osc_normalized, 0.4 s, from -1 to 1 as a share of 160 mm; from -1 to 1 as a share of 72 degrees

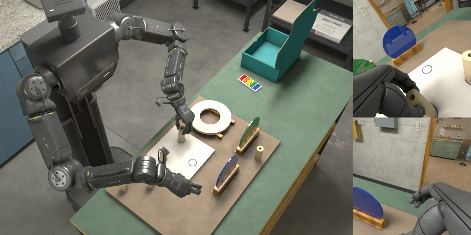R 621 -57 1044, 1 57 -82, 100 0 1, 57, tips 12 4 104, 20 74 106, 5 74 105, -8 34 55, -18 33 50. L 410 164 941, -1 -20 -98, -100 5 0, 21, tips 13 -20 104, 20 -53 105, 6 -54 105, -8 -36 47, -18 -35 43. Base. Camera 992 -566 2205, -40 48 -78, 78 62 -2

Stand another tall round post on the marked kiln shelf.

[0.000, 0.000, 0.000, 0.000, 0.000, 0.000, -0.42, 0.000, 0.000, 0.000, 0.000, 0.000, 0.000, 0.000, 0.000, 0.000, 0.000, 0.000, 0.000, 0.000, 0.000, 0.000, -0.001, -0.002, -0.025, 0.006, -0.001, 0.000, 0.85, 0.000, 0.000, 0.000, 0.000, 0.000, 0.000, 0.000, 0.000, 0.000, 0.000, 0.000, 0.000, 0.000, 0.000, 0.000, 0.000, 0.000, 0.000]
